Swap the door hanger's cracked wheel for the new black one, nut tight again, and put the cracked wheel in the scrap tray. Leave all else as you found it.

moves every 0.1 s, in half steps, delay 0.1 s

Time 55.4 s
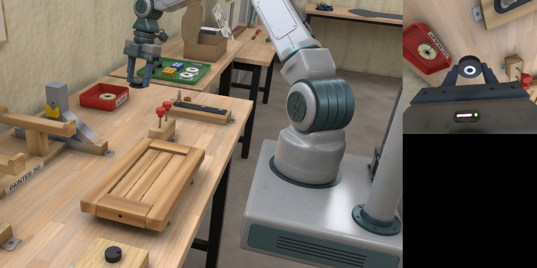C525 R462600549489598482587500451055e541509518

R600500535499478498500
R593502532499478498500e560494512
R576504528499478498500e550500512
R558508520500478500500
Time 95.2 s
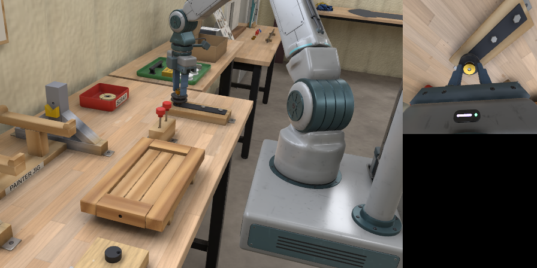C525 R489609559500600500580500440035e549502515

R500500500500382500500
R499502498500382500500
R500500500500382500500
R500500500500382500500
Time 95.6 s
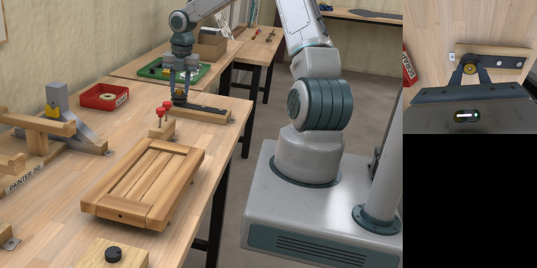C525 R489609559500600500598500519035e555506519

R500500500500406500500
R500500500499450498500
R500500500
hold
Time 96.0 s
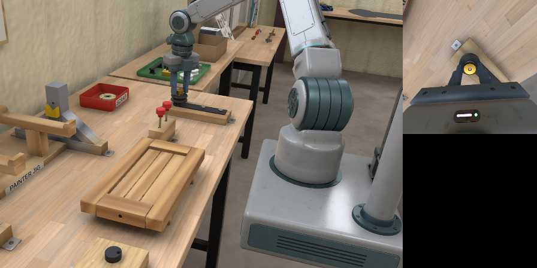C525 R489609559500600500581500559035e558508522

R500500500500502500465
R500500500
hold
hold
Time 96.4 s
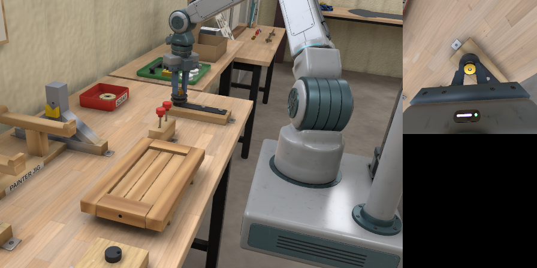C525 R489609559500600500581500558025e558508522

R500500500500524500500
R500500500501566502500e489490488
R500500500501600502500
R500500500501612502500
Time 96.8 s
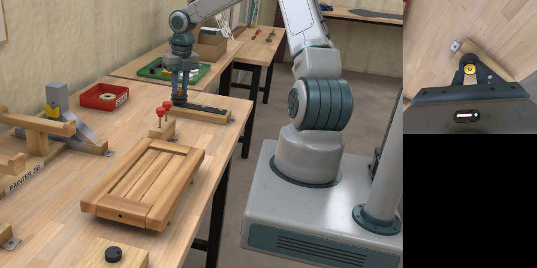C525 R489609559500600500597500522025e555506520

R500500500500614500500
R500500500501614502500
R500500500501614502500
R502500499501614502500
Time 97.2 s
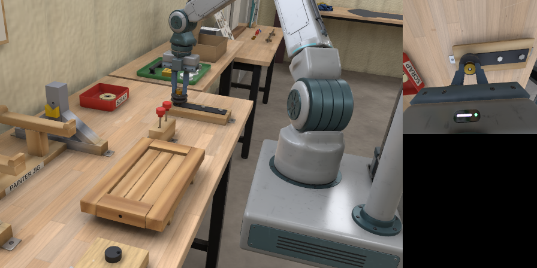C525 R489609559500600500589500454025e549502515

R502500499500614500500
R502498499500612500500
R502498499500612500500e476490480
R502498499500614500500
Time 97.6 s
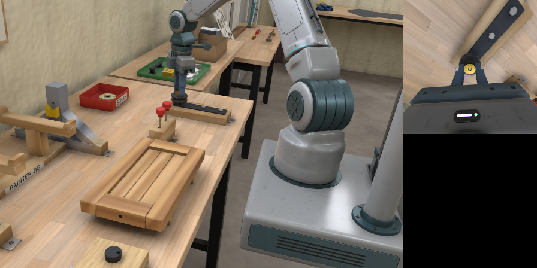C525 R489609559500600499529499404025e543500510

R502498499501614502500
R502498499501614502500
R502498499500614500500
R502498499500614500500
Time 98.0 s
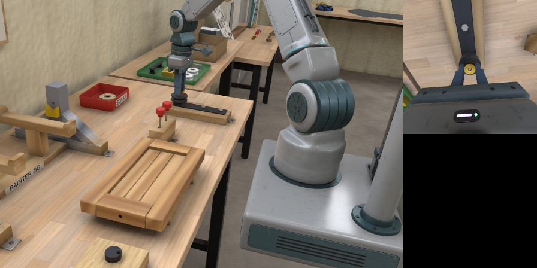C525 R489609559500600500451500413025e537499506

R502498499500612500500
R502498499500612500500
R502498499500614500500
R500498497500614500500e476498483
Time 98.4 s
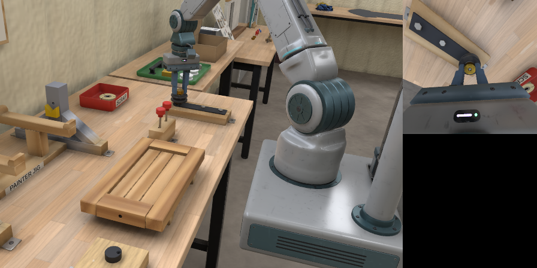C525 R489609559500600500401500485025e531498501

R500498497500614500500
R500498497500614500500
R500498497500612500500
R500498497501612502500
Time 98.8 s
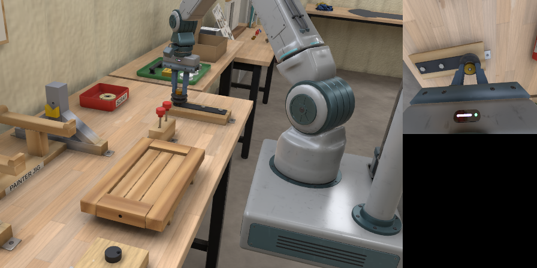C525 R489609559500600500420501560025e526498497

R500498497501614502500
R499498498500614500500
R499498498500614500500
R499498498501612502500
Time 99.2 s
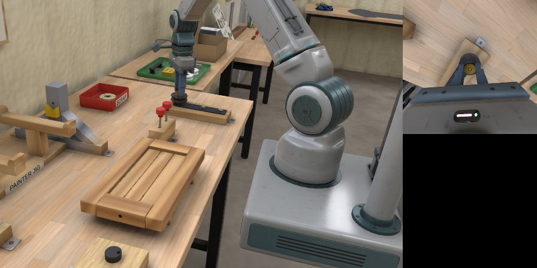C525 R489609559501600500478501598025e519500493

R499498498501612502500
R499498498501614502500e476508483
R500498500501614502500
R500498500501614502500
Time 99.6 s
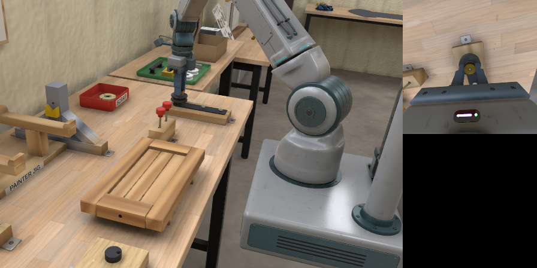C525 R489609559500600500563500578025e514502489

R500498500500590500500
R500498500500550500500
hold
hold
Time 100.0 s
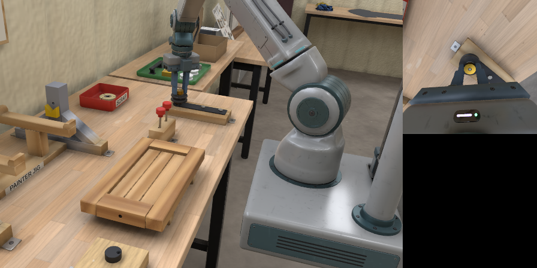C525 R489609559500600500588500547027e510503487

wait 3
R500500497
R500502497
hold
hold
R500502497500502500519
hold
hold
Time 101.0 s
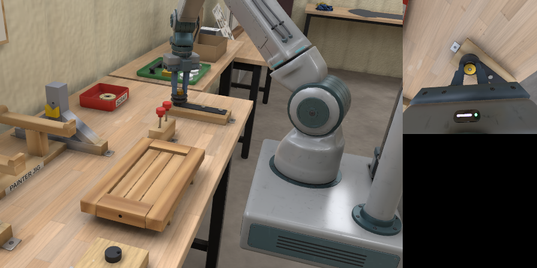C525 R489609559500600500588500547046e510503487

R500500500
R501490502500500500540
R500472500500500500540
R502448499500492500534
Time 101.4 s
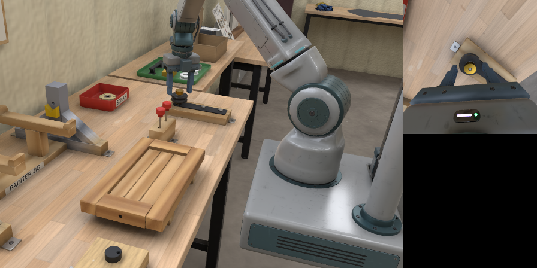C525 R489607559500600500589500547086e511502486

R503428498500476500500
R507412493500464500500
R513404481500458500500
R518410473499458498500
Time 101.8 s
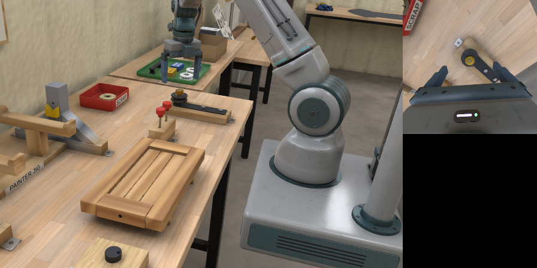C525 R491590557500600500576500565110e518494481

R521426471499458498500
R519444475499462498500
R516456477500468500500
R512468482498480501500
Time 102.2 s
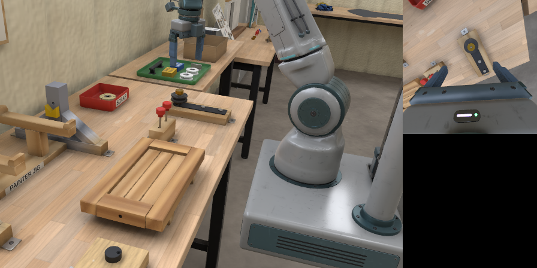C525 R494578553500600500558500581110e526487476

R506486491498490501500
hold
hold
hold
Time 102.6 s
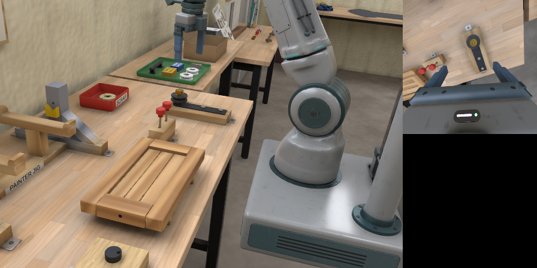C525 R495576551500600500552500585110e528486475

hold
hold
hold
hold
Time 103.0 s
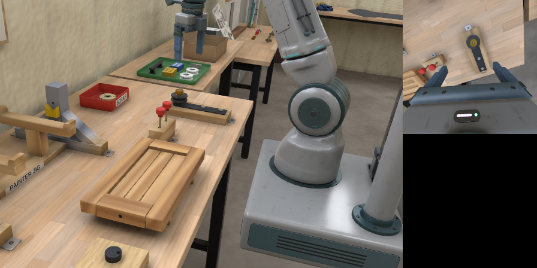C525 R495576551500600500552500585110e528486475

hold
hold
hold
hold
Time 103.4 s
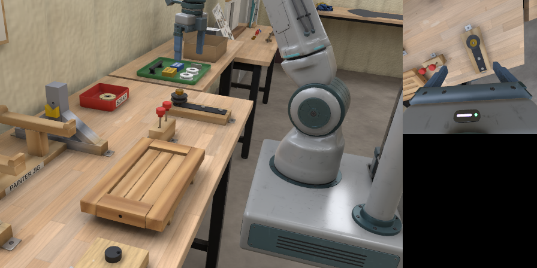C525 R495576551500600500553500585110e528486475

done
